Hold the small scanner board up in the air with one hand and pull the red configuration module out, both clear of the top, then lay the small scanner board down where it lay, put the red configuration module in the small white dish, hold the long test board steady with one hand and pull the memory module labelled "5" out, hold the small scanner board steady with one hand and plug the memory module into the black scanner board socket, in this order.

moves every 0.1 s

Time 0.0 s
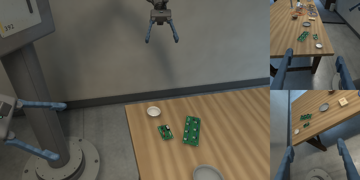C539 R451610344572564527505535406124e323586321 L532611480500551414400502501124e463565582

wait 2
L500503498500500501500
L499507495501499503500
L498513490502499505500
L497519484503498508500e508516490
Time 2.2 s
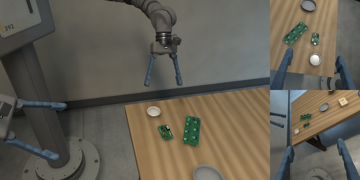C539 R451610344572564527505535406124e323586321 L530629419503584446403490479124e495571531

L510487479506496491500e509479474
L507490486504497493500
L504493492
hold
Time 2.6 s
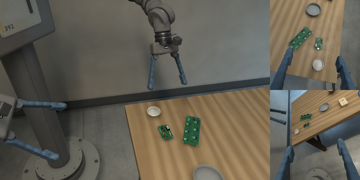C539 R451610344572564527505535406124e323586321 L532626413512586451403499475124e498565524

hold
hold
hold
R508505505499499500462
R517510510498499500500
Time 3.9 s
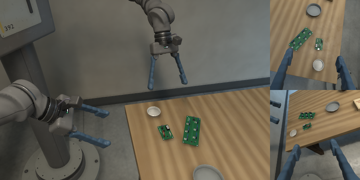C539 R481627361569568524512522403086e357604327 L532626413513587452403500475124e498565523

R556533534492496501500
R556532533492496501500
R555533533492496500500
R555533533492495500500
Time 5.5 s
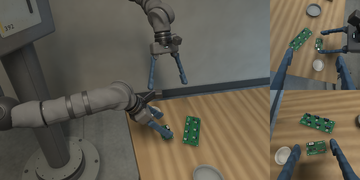C539 R530656390565574517525500403086e406608359 L532626413513586451403500475124e498565523

R499510500 L500500500500500500460
R499520499 L500500500500500500460
R499527500 L500500500500500500460
R499526499 L500500500500500500460
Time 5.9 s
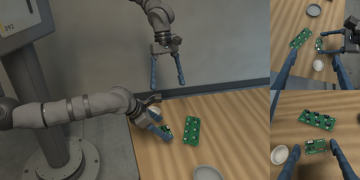C539 R529660390564575517525500403086e406610360 L532626413513586451403500475103e498565523

R499518500 L500500500500500500460
L500500500500500500460
L500500500500500500460
L500500500500500500470
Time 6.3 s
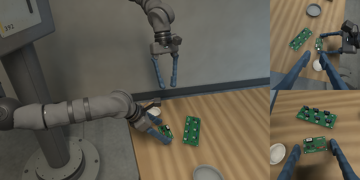C539 R529665390565574517525500403086e405611362 L532626413513586451403500475017e498565523

hold
R500500500500500500460
R500500500500500500460
R500500500500500500460
hold
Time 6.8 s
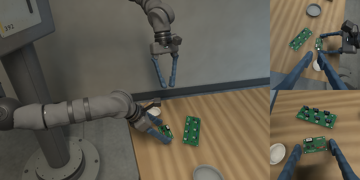C539 R529665390565574517526500403071e405611362 L532626413513586451403500475014e498565523

R500501501500500500460
R501501500500500500490
R500496500500500500490 L499502494
R500488500500500500490 L498505484
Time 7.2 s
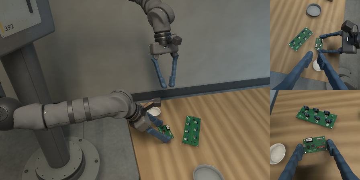C539 R529665390565574517525500403068e406611362 L532626413513586451403500475014e498565523

R500475500 L494509468
R500461500 L491514452
R500456499 L490519442
R500459499 L491525440501499500500
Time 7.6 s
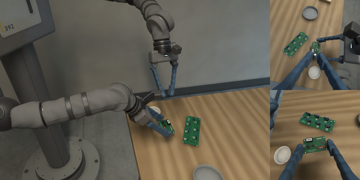C539 R529655390565574517525500403068e406608358 L530629400512587451403500475014e499567512

R500471500 L493529449
R500483500 L497531463
L500527478
R500497500
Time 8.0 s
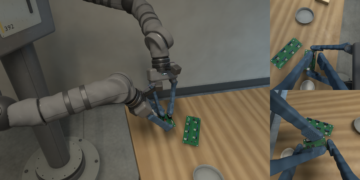C539 R529648390565574517525500403068e407605356 L529637387512587453403500474014e497572497

hold
hold
hold
hold
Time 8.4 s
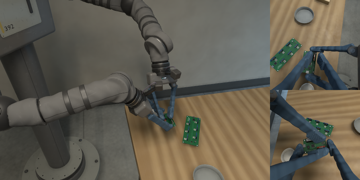C539 R529648390565574517525500403068e407605356 L529640385513587452403500474014e497573496

L501508500500500499500
L501515500500500498500
L501520500
L500518500
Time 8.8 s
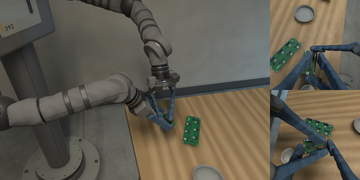C539 R529648390565574517525500403068e407605356 L529644385514587452403501474014e496575495

L500512500
hold
hold
hold
L500501500500499500486
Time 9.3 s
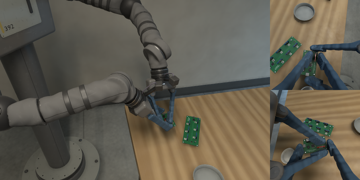C539 R529648390565574517525500403068e407605356 L529647385514587452403502474014e496577495

hold
hold
L500500500500500500500
hold
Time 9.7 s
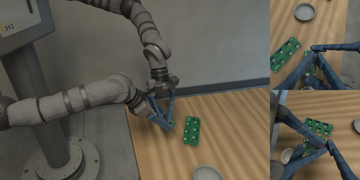C539 R529648390565574517525500403068e407605356 L529647385515587452404502474003e496577495

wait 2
L499496500
L499492500
L499485500
L499479500
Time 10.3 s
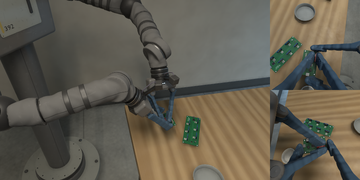C539 R529647390565574517525500403068e407604356 L529646386515587453404502473003e496576495

L498472503
L496468505
L497471506
hold
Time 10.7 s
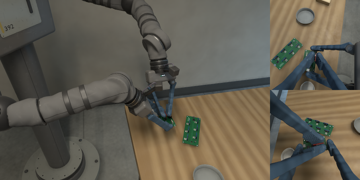C539 R529648390565574517526500403068e407605356 L528637387515587452404502473003e497572498

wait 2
L500500500
hold
R500501500
R500510500
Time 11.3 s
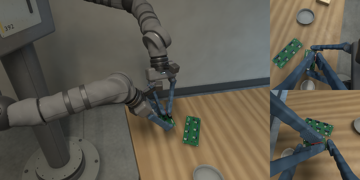C539 R529648390565574517525500403068e407605356 L528636387515587452404502474003e498571499

R500521500501500501500
R500535500
R500544499501500501500
R499542500501500501500
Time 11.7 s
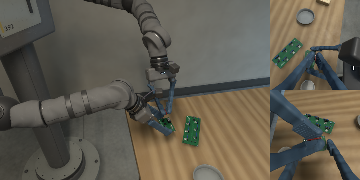C539 R529656390564575518526501403068e407607358 L528636387515587452404502474003e497571498

R499534500
R499520500
R500510500500500500515 L500501501
L499503507500497500500
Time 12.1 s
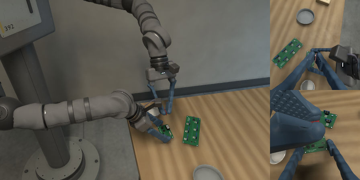C539 R529665390563575518526502403068e406610361 L528636387515587452404502474003e497571498

L497508516500493500500
L494514529499488500500
L492520539499483501500
L490524547499480501500
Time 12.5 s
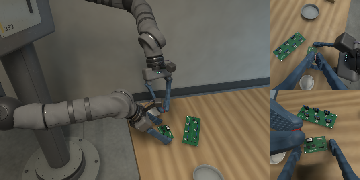C539 R529665390563575518525502403083e406610361 L527640394520586454407502463003e498573506

R500500500 L490528551500479501500
R500490500 L489532550500480501500
R500479500 L490535546500482501500
R501469500500500499500 L492532537500486501500
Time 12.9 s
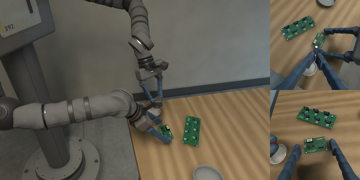C539 R529663390563575518526502403084e406610360 L524649410528586459417500444003e496578519

R501467500499500498500 L494527528500490501500
R501476500 L497518517
L498510508500497500500
R500494501
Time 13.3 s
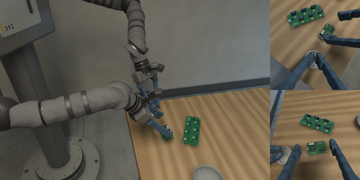C539 R529654390565574517525500403084e406607358 L522656417531587461422500437003e494581524

L500501501
hold
hold
R491498500 L500509500
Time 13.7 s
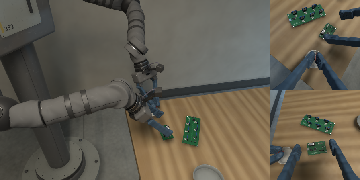C539 R529654390565574517526500403084e406607357 L522657417532587461423500436003e494582524

R481497499 L499518499
R473496499 L499524499
R471495498 L499523499
R478497500 L499516500
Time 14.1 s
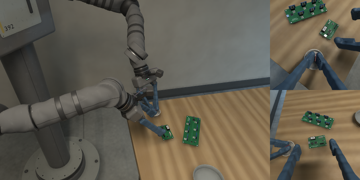C539 R522652390565574517525500403084e401608353 L522663417532587461423500436003e493585523

R487498500 L499510500500500500510
L500504500500500500508
hold
L500500500
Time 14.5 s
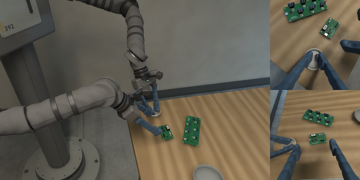C539 R519652390565574517525500403084e398609351 L522665417532587461423500436014e493586522

hold
hold
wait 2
L500498500e502496499
L500491500
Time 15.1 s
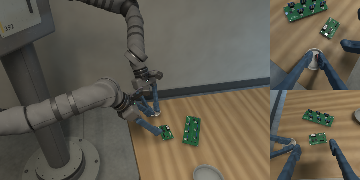C539 R519652390565574517525500403084e398609351 L522665417532587461423500436014e493586522

L501482499500499500511
L507472497500497500500
L515468493500493499500
L528472488499488499500
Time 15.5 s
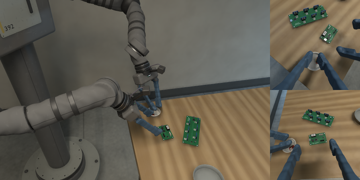C539 R519652390565574517526500403084e398609351 L525657416534586462426500433016e494582522

L538482482499482498500
L547489479499479498500
L550493477499477498500
L551494477499476497500e502495451
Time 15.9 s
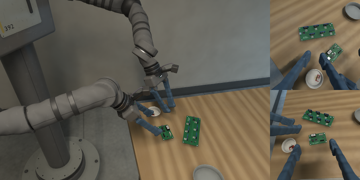C539 R519652390565574517525500403084e398609351 L539653409542585470442500419025e495581511

L551494477498476497500e501488447
L551495477498476497500e500482443
L548498479499478497500e497482441
L537505484499483497500e494487450
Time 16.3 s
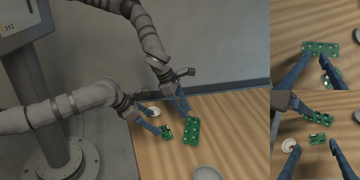C539 R519652390565574517525500403084e398609351 L554652402551584481464500407025e496577494

L524512490499489497500
L513512495
L506509499
L502504499
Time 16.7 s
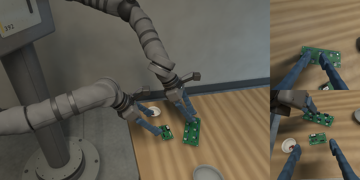C539 R519652390565574517525500403084e398609351 L559655400553583483471500404025e494577485

hold
hold
hold
L500508501
L501516501501499501500
